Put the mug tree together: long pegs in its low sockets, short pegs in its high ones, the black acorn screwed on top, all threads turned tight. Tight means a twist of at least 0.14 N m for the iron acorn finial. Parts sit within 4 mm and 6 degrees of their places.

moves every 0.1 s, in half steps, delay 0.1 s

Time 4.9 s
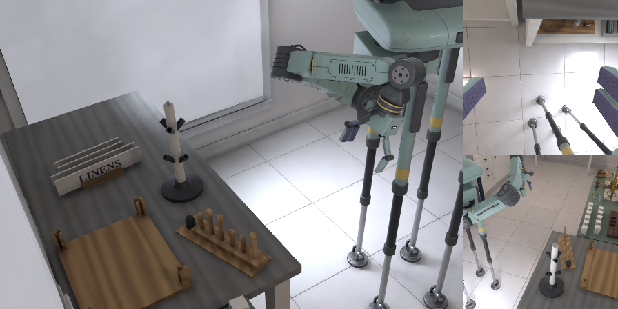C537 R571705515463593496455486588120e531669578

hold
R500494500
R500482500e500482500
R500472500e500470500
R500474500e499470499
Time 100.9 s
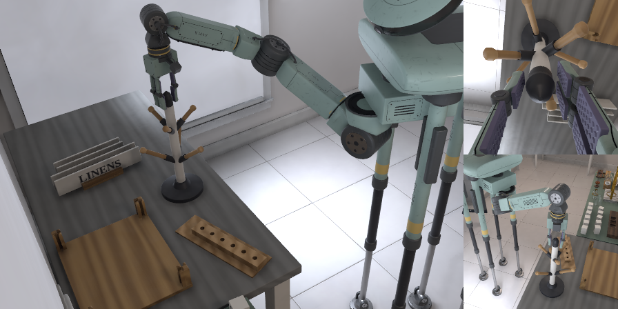C537 R441690579500600500431500427039e519669597

R500500500500470500500
hold
hold
R500500500500502500461
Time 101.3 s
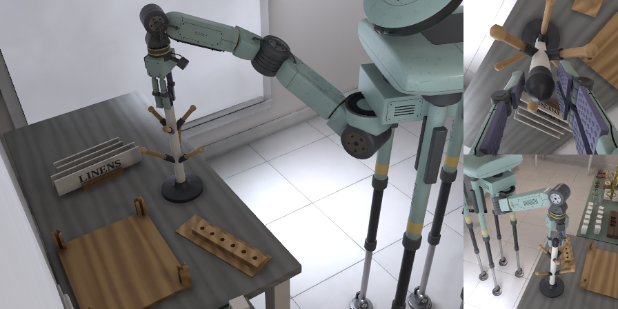C537 R441690579500600500460500409039e519670597

hold
hold
hold
hold
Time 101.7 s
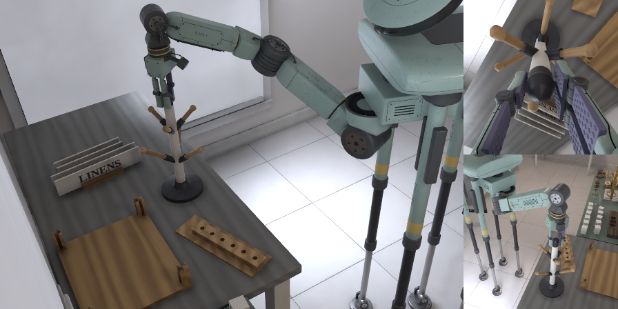C537 R441690579500600500459500409030e519670597

hold
R499500499500502500500
R499500499500536500500
R499500499500580500500
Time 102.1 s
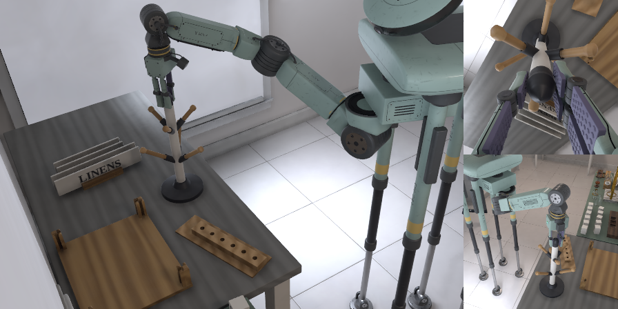C537 R441690579500600500458500409029e519670597

R499500499500606500500
R499500499500610500500e510486496
R500500500500612500500
R500500500500614500500
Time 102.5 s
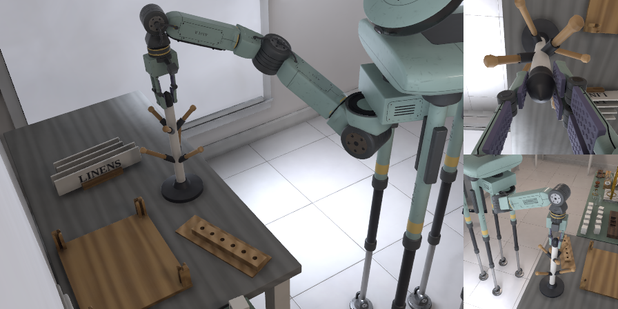C537 R441690579500600500411500455029e520668596

R500500500500612500500
R500500500500612500500
R500500500500610500500
R500500500500612500500
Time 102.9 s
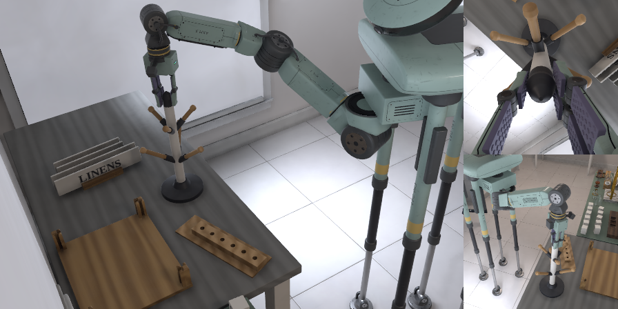C537 R441690579500600500406500535029e521665596

R500500500500610500500
R500500500500610500500e500498500
R500500500500610500500
R501500499500610500500e499502501
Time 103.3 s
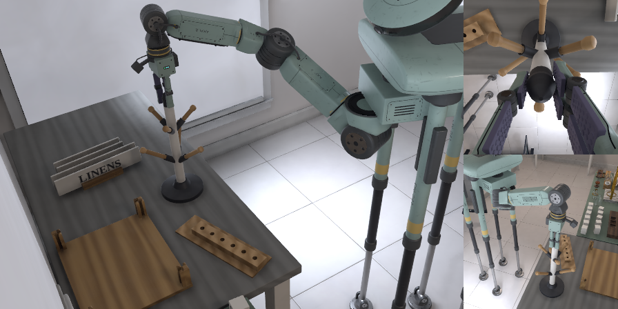C537 R440690579500600500463500593029e522664595

R501500499500612500500
R501500499500612500500e499502501
R501500499500612500500
R501500499500610500500e499502501
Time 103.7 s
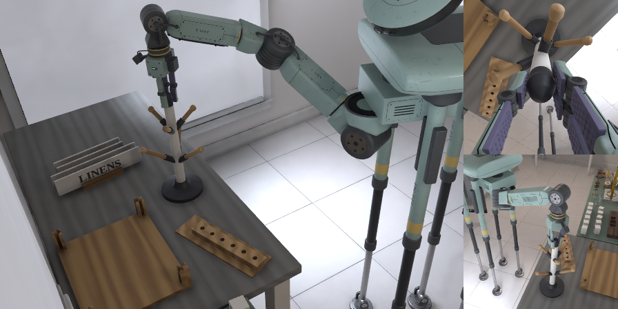C537 R440690579500600500542500591029e522664595

R501500499500612500500
R501500499500610500500e499502501
R501500499500598500500
R501500499500576500500
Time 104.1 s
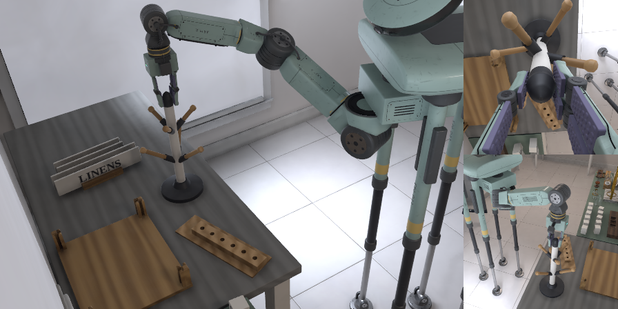C537 R440690579500600500595500531029e522664595

R501500499500558500500e499502501
R500500497500546500500
R500500497500526500500
R500500497500510500500
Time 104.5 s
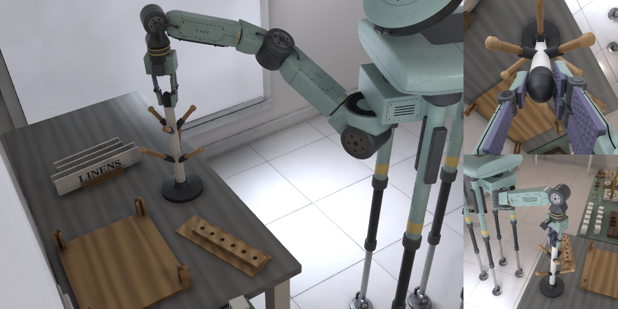C537 R440690579500600500599500485029e522664595

hold
hold
R501500499500514500500
R501500499500530500500
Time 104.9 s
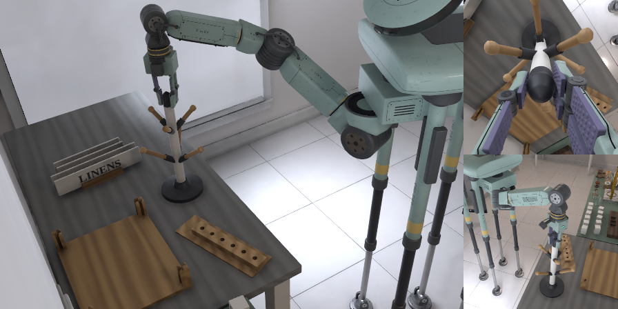C537 R440690579500600500598500480029e522664595

R500500497500536500500e499504501
R500500497500538500500
R500500497500538500500
R500500497500536500500
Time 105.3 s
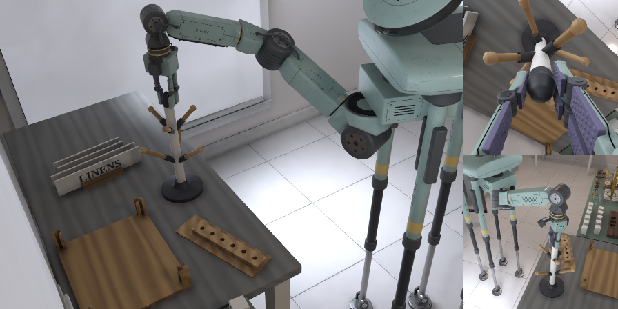C537 R440690579500600500590500457029e522664595

R500500497500522500500
hold
hold
R500500497500502500537
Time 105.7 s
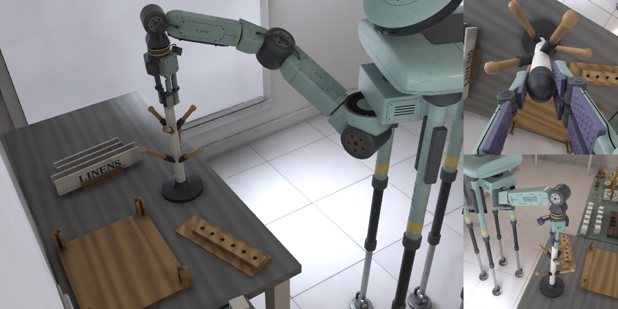C537 R441690579500600501582500443029e522663595

hold
hold
R500500500
hold
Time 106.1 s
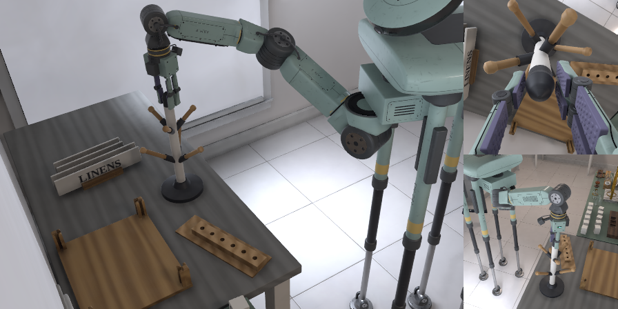C537 R441690579500600501581500442041e522663595

hold
hold
hold
R500498500
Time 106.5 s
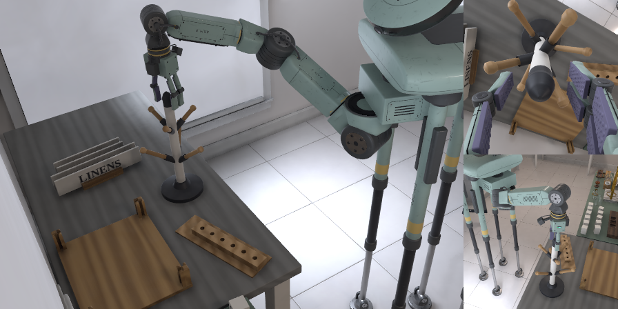C537 R441690579500600501581500442066e522663595

R501480501498500504500e500504503
R504462502498500510500e505502509
R518450511498500518500e532496536
R533448519497500527500e563490564
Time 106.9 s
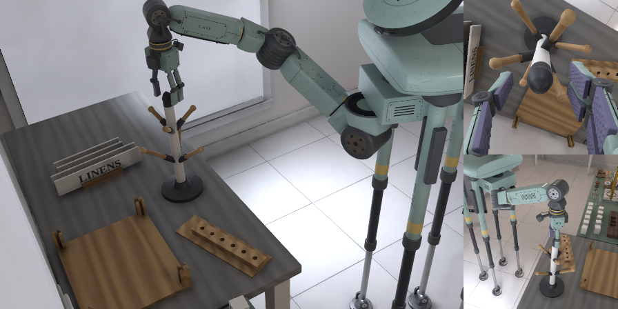C537 R441685579495600500581504442066e523664596

R549456528495500534500e588498590
R561474532495498534500e591524599
R565492531495500534500e589548600
R568504531494500535500e598556595
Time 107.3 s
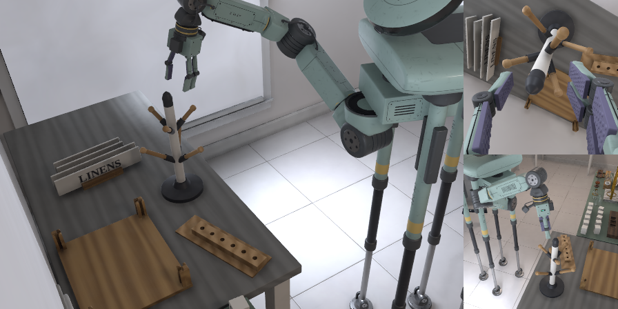C537 R452677585471596497578522442066e539664613

R566514529494500535500e603558582
R564520529495500534500e601566571
R555524523494498529500e586566554
R544524517494498524500
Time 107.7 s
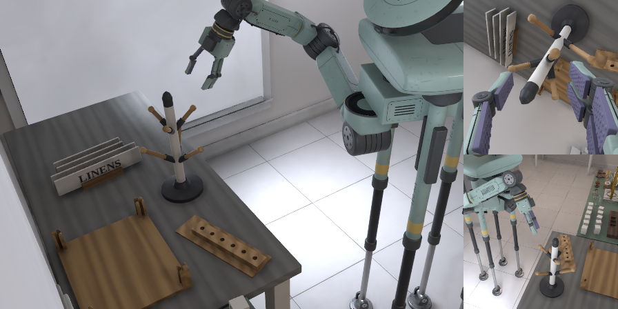C537 R466680591446584495569541441066e561677631

R526514511496500514500
R508506503
hold
hold
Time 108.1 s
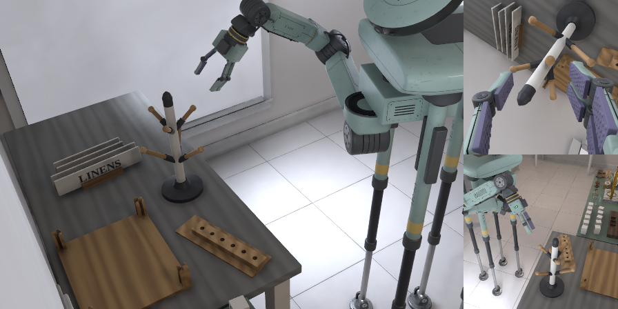C537 R471682593439579493566546440066e572686636

hold
hold
R500500500
hold
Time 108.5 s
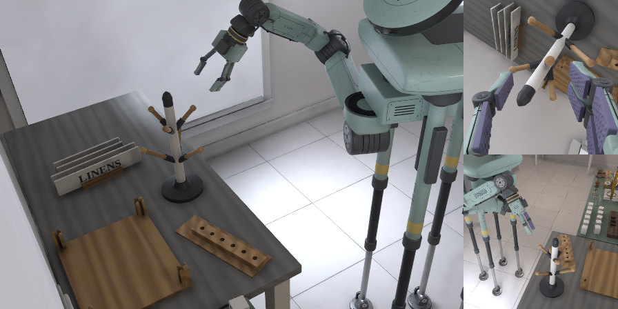C537 R471682593439579493566545440066e571686636

hold
hold
hold
hold
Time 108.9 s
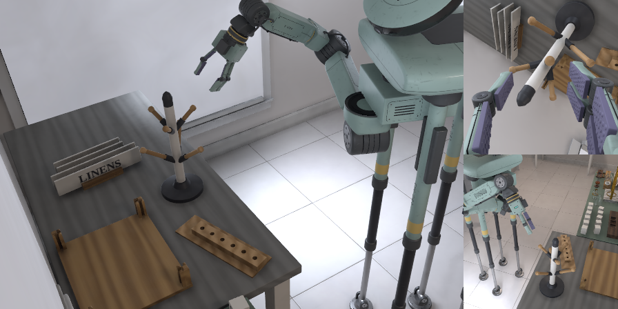C537 R471682593439579493566545440066e571686636

done
